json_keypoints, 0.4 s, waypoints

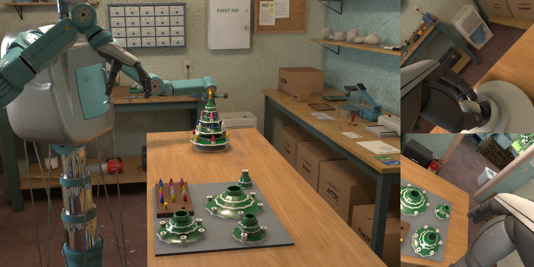R 429 -371 413, 0 0 -100, 100 0 0, 96, tips 15 -12 123, 21 106 124, 4 106 125. L 412 649 83, 0 -1 -100, 28 -96 1, 18, tips 15 -29 125, 24 -62 126, 6 -63 126. Base. Camera 921 -1424 619, -25 93 -28, 97 26 -2
{"right": {"points": [429.3, -370.8, 532.8, 371.3, -371.0, 412.8, 487.3, -370.9, 412.8], "thumb": [15.0, -12.0, 123.1], "index": [21.2, 105.6, 124.3], "middle": [4.0, 106.3, 125.3]}, "left": {"points": [412.1, 650.3, 202.7, 417.5, 630.5, 82.9, 406.9, 667.5, 82.5], "thumb": [14.7, -29.2, 124.7], "index": [23.7, -62.2, 125.6], "middle": [6.4, -63.0, 125.9]}, "base": [0.0, 0.0, 0.000]}

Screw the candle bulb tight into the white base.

{"right": {"points": [429.3, -370.8, 533.0, 371.3, -371.0, 413.0, 487.3, -370.9, 413.0]}, "left": {"points": [413.6, 650.3, 202.6, 413.3, 638.8, 82.7, 411.8, 659.6, 82.5], "thumb": [15.6, -39.5, 121.6], "index": [22.7, -60.1, 124.3], "middle": [6.5, -60.2, 123.8]}, "base": [0.0, -0.5, 0.001]}
